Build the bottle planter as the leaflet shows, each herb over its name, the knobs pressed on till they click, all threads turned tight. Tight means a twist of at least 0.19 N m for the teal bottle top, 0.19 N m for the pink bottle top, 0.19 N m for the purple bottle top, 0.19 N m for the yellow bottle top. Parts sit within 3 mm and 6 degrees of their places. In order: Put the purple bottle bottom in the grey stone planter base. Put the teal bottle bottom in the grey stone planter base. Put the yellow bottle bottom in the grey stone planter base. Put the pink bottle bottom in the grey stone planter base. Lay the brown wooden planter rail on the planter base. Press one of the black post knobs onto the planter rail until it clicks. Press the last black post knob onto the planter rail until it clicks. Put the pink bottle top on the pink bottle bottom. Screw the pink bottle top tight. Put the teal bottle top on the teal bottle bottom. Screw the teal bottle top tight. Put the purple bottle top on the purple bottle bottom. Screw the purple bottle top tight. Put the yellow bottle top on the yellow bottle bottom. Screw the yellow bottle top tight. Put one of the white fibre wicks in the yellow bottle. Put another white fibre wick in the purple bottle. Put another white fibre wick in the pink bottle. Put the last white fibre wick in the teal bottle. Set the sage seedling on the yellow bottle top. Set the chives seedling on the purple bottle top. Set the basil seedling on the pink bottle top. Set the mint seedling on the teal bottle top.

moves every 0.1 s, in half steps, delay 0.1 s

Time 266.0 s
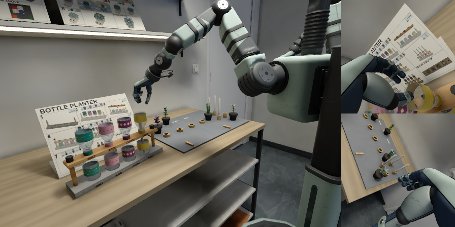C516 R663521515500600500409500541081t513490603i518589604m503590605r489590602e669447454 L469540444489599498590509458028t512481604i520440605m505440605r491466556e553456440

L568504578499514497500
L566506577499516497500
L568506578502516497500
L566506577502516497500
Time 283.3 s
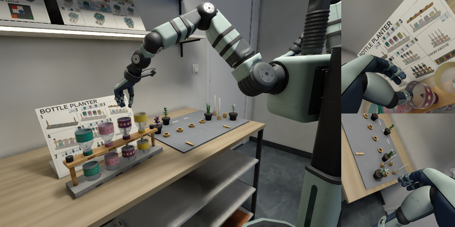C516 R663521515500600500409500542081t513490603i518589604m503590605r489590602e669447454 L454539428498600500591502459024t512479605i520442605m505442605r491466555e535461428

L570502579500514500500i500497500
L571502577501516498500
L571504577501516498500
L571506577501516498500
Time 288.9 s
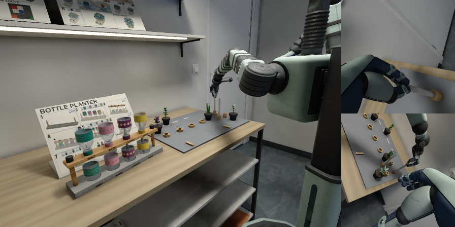C516 R664521516500600500409500541081t513490603i518589604m503590605r489590602e669447453 L581565574501600500517499402002t513468604i520458605m505449605r491466552e582496480

hold
Lr500500498
Lt501490497i500498501m499505498
Lt501488496
Li500499500
Lt500491496i499501499m500505498
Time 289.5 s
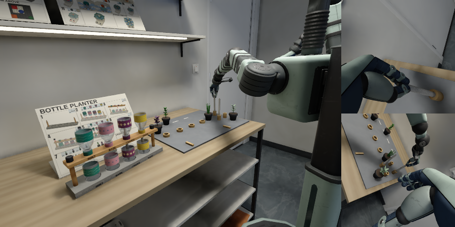C516 R664521516500600500409500541081t513490603i518589604m503590605r489590602e669447453 L581565575501600500517499402001t514467604i520456606m505449605r491466549e582496480

hold
hold
Lt499493497m500505498
hold
hold
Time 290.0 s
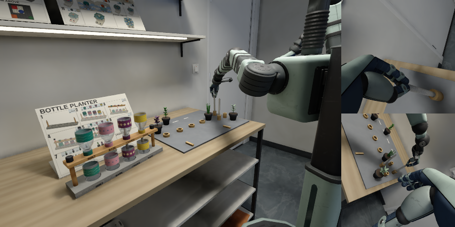C516 R664521516500600500409500541081t513490603i518589604m503590605r489590602e669447453 L581565575501600500517499402001t514466603i519456605m505448605r491466549e582496480

hold
L499462494
L499426494500498500500
L494402491500492500500
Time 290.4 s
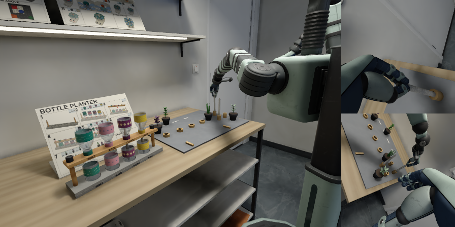C516 R664522516500600500409500542081t513490603i518589604m503590605r489590602e669447453 L581563574501600499517499402001t514466603i519456605m505448605r491466549e582495479

L490398483500488500500
L475402469500484500500
L462412452500482500500
L450426439503480499500
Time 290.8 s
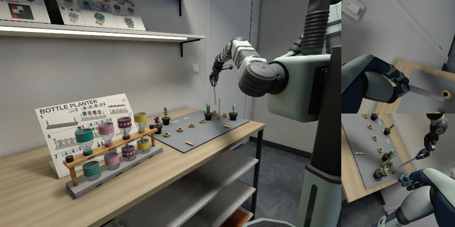C516 R664521516500600500409500542081t513490603i518589604m503590605r489590602e669447453 L579542571500600500525499403001t513466603i519456605m505448606r491466549e583483474

L441440431502480501500
L435448424500480500500
L435458422500480500500
L433466420500480500500
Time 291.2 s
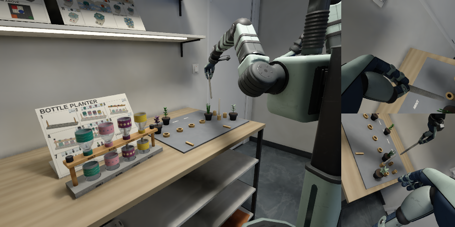C516 R664521516500600500409500541081t513490603i518589604m503590605r489590602e669447453 L566528558500600501540501408001t513466603i519456605m505448606r491466549e581466461

L433470420500480500500
L432472419500480500500
L431474417500480500500
L431478417499480502500
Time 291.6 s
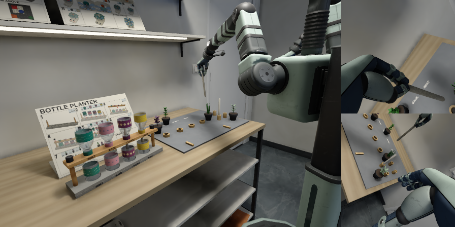C516 R664521516500600500409500541081t513490603i518589604m503590605r489590602e669447453 L552521541500600502553502415001t513466603i519456605m505448606r491466549e578455448

L431482417499480502500
L430482418502480501500
L432484419502480501500
L439486427499482502500
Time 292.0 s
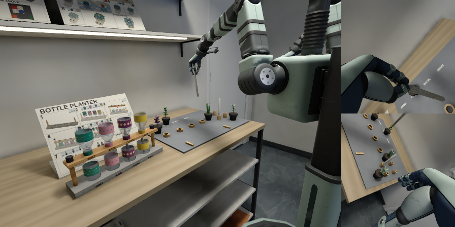C516 R664521516500600500409500541081t513490603i518589604m503590605r489590602e669447453 L535516521499600503566503425001t513466603i519456605m505448606r491466549e575448433

L447490435499484502500e505490475
L448492438500486500500e544498496
L441488431500484500500e561504510
L438486421499480502500e545506509
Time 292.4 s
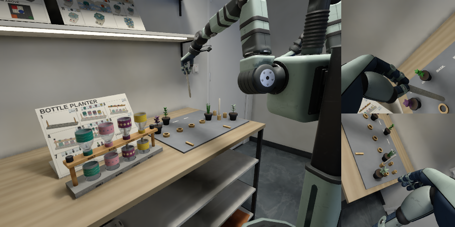C516 R664521515500600500409500541081t513490603i518589604m503590605r489590602e669447454 L523515509498600502574503433001t513466603i519456605m505448606r491466549e578447430

L434486416499480502500e519502504
L429490415500480500500e503500499
L429490415502480501500e491498496
L429492415502480501500e483496493
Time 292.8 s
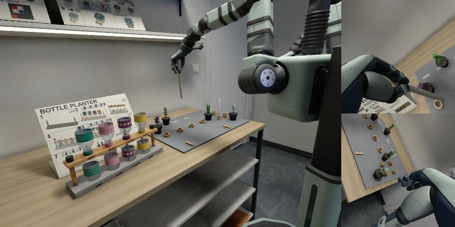C516 R664521516500600500409500541081t513490603i518589604m503590605r489590602e669447454 L507512489497600502584503446001t513466603i519456605m505448606r491466549e583447430

L431492417499480502500e478498497
L431494417499480502500e477500506
L433492418499480502500e476504517
L433492418500480500500e474508528
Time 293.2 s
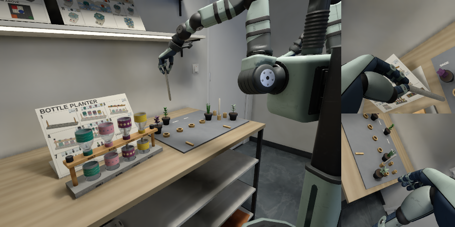C516 R664521515500600500409500541081t513490603i518589604m503590605r489590602e669447454 L494511474496600502590504458001t513466603i519456605m505448606r491466549e580447429

L431494417502480501500e466512532
L429494415501480503500e457514534
L431492417499480502500e449514525
L431494417499480502500e443508505
